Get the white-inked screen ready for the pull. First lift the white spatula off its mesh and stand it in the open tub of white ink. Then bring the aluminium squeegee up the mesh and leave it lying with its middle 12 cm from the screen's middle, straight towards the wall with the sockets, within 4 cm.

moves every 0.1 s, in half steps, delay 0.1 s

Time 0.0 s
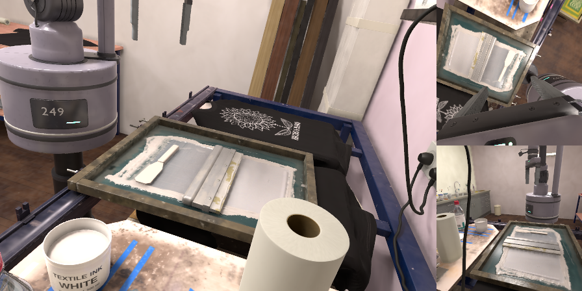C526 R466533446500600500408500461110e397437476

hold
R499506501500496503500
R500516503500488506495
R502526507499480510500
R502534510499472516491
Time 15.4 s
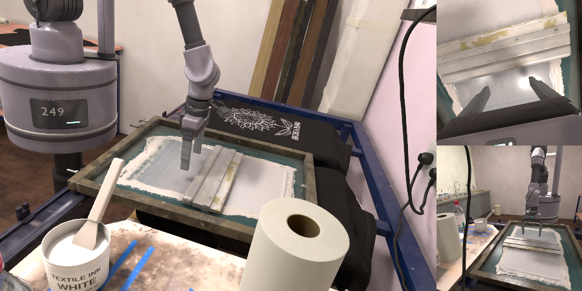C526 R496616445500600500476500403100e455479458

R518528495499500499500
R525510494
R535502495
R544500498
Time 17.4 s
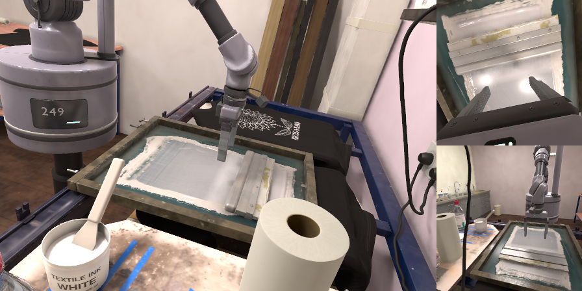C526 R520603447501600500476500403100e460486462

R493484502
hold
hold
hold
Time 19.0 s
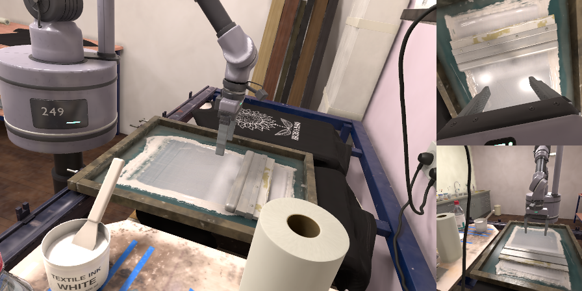C526 R518600447500600500476500403100e458482463

done
